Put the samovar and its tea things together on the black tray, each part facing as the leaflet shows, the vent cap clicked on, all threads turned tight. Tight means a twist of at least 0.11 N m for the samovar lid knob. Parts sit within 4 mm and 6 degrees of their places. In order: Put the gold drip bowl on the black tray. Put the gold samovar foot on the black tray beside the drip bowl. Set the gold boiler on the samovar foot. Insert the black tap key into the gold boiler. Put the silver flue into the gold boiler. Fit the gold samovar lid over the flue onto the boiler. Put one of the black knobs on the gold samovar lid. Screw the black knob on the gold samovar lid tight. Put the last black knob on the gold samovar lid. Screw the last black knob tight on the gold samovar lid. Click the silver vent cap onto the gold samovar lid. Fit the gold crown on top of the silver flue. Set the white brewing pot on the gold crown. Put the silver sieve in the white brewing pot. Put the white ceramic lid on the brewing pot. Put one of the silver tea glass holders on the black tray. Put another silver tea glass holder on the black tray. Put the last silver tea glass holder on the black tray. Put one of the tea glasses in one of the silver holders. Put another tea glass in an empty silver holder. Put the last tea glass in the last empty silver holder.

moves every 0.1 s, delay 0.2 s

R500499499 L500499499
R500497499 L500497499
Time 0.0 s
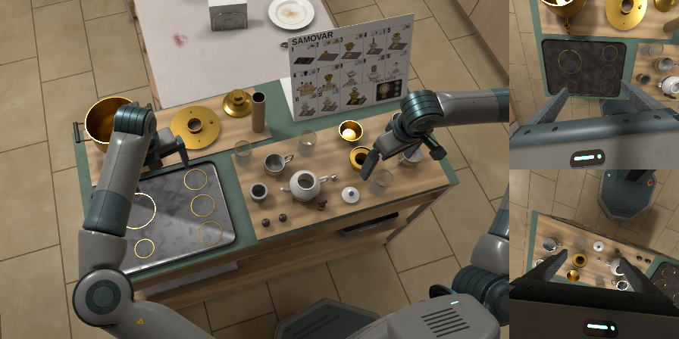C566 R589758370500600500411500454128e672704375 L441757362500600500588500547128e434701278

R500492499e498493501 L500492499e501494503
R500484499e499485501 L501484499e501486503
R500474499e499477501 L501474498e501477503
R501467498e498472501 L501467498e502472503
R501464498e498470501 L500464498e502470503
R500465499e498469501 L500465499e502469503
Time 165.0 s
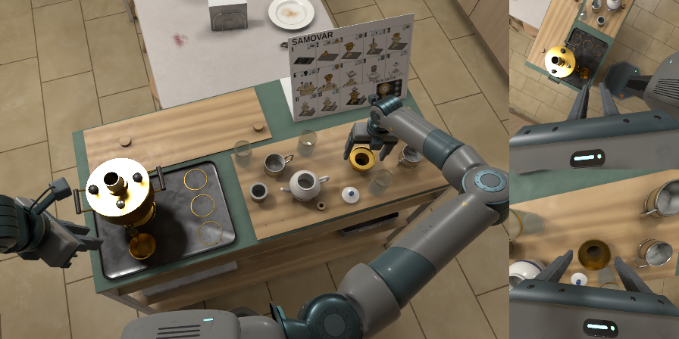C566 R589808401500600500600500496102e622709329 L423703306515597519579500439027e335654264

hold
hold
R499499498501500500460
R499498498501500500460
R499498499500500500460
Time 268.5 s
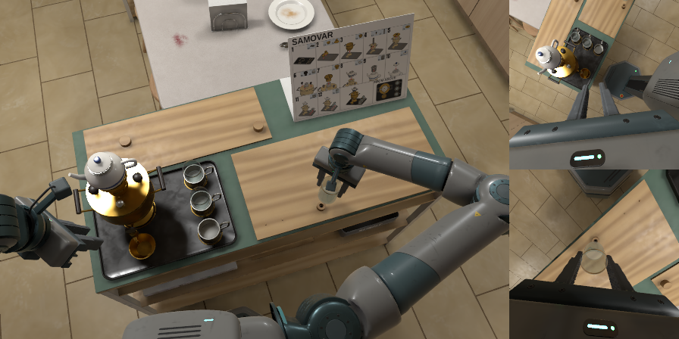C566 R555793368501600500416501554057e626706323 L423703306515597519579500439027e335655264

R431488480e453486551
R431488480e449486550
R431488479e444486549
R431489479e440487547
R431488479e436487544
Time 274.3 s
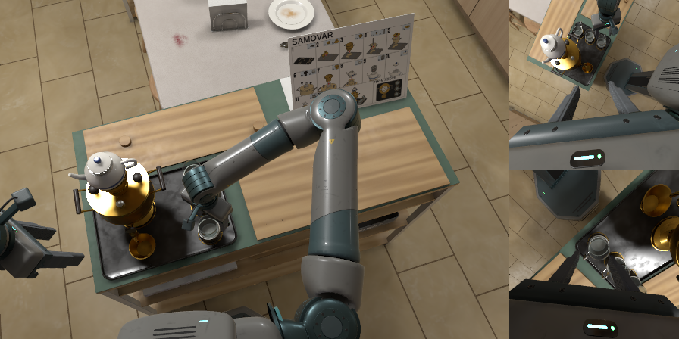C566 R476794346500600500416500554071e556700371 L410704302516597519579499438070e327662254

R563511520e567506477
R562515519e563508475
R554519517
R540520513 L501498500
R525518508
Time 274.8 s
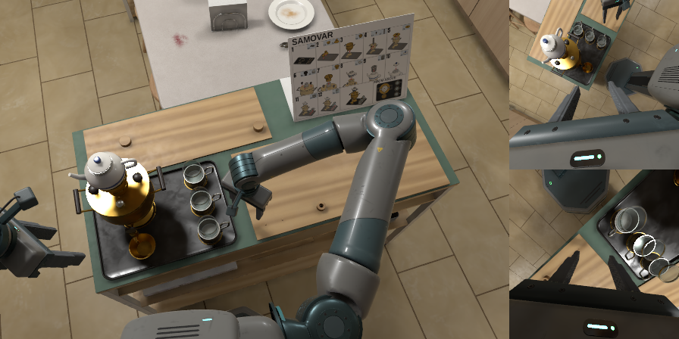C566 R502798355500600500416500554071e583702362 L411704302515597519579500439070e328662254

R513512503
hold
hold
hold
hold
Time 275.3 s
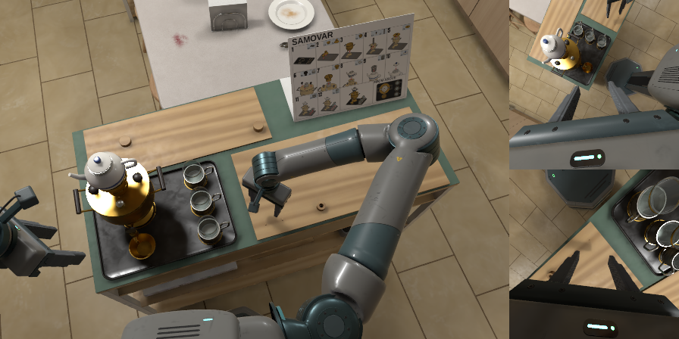C566 R510804358500600500416500554071e589705359 L411704303515597519579500439070e328662254

hold
hold
R499499499 L501499499
L502499499
hold
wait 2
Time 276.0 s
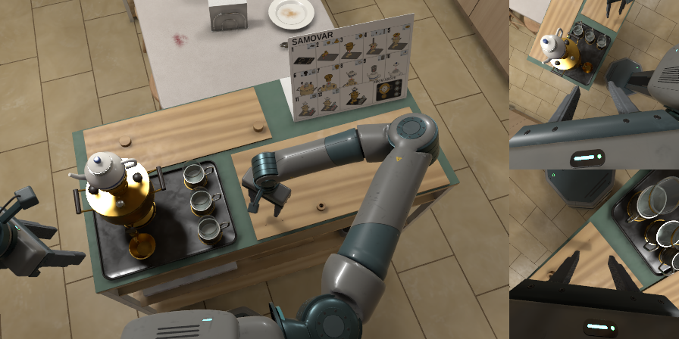C566 R510804358501600500416501554071e588705359 L411703303515597519579500439070e328662255

hold
hold
hold
hold
hold
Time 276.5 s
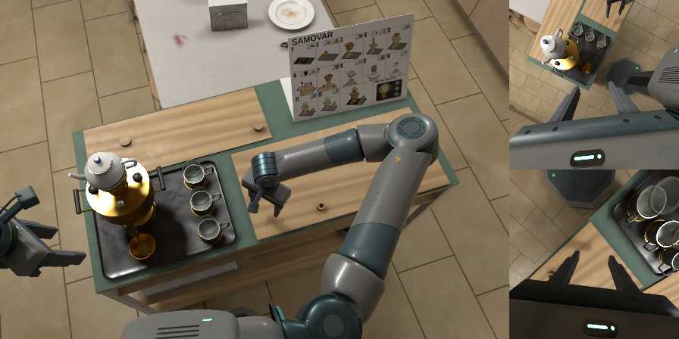C566 R510804358501600500416501554071e588705359 L411703303515597519579500439070e328662255

hold
hold
hold
hold
hold
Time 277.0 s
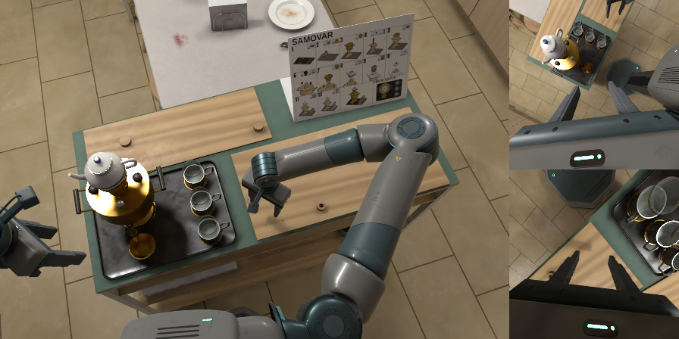C566 R510804358501600500416501554071e588705359 L411703303515597519579500439070e328662255

done
